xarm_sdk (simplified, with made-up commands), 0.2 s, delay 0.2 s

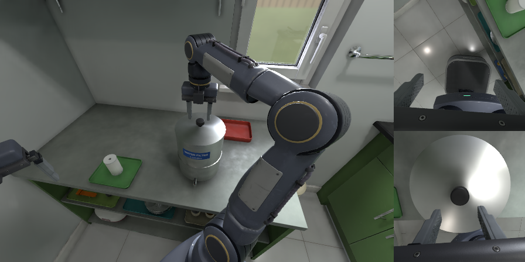R 363 -373 316, 0 1 -100, -76 -65 -1, 56. L 429 121 312, 0 0 -100, 0 -100 0, 110. Base. Head -43 42. Camera 33 -57 652, 55 -50 -67, -68 -74 0
right.set_servo_cartesian([362.7, -372.8, 315.6, -179.7, 0.3, -49.7])
right.set_gripper_position(435)
left.set_servo_cartesian([428.6, 121.3, 311.6, -179.9, 0.1, 0.0])
left.set_gripper_position(850)
base.move(0.0, 0.0, 0.0)
head.move(-42.6, 42.0)

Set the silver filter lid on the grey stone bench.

right.set_servo_cartesian([361.5, -381.0, 313.0, -180.2, 0.2, -52.3])
left.set_servo_cartesian([428.7, 121.5, 311.6, -180.0, 0.1, 0.0])
base.move(0.1, -0.1, 0.0)
